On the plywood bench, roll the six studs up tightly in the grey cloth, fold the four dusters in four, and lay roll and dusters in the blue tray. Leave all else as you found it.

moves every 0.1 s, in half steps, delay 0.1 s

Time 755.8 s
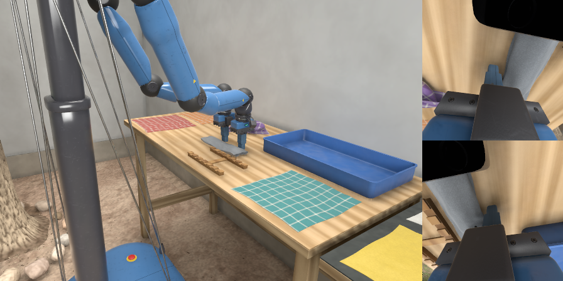C519 R538619571501600505584496554000e487550507 L521619597505600500416504446000e442551576

R509496505 L508496503
R503490503 L505490502
R501484502502500499510 L503484501500500500510
R500478500500500500508 L500478500500500500508
R499474498499500503518 L497474499499500503518
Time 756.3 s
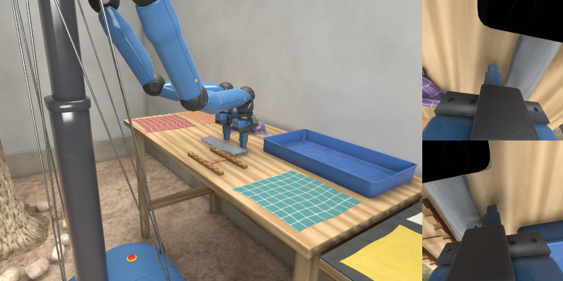C519 R540617573501600506584496554000e488550508 L523617598506600500416505446000e443550576

R501470502497500503500 L498472501498500505500
R501470502496500506530 L501470502496500506530
R500476500 L502474499
R499484498497500503529 L500482500497500503519
R497490497 L497490497
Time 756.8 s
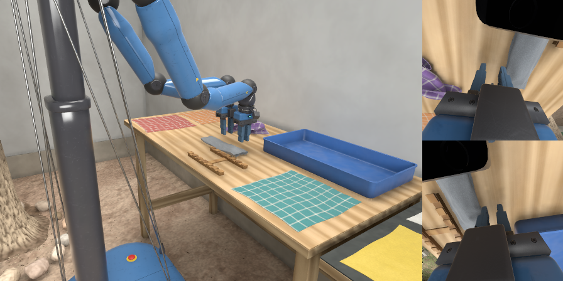C519 R540610572498600504584500555027e490549509 L523610598503600498416501446030e445549577

R494496496500500500513 L494496496500500500513
R490500493500500500500 L488500492
R487500490500500500513 L485500491500500500513
R483498490 L484500489
R482500488500500500511 L482500488500500500510
